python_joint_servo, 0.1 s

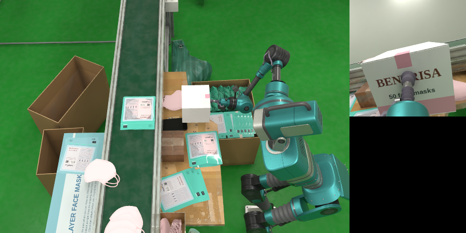R joints 87 105 -112 125 -89 -72 -22, 347 -361 832, 97 0 23, 0 -100 0, 0. Torso joints 268. Camera 479 803 2363, 2 -57 -82, -100 0 -2
arm.servo_j([1.514, 1.840, -1.957, 2.188, -1.556, -1.253, -0.382])
arm.gripper.move(0.000)
torso.move(0.268)

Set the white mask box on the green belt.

arm.servo_j([1.526, 1.853, -1.910, 2.206, -1.554, -1.200, -0.377])
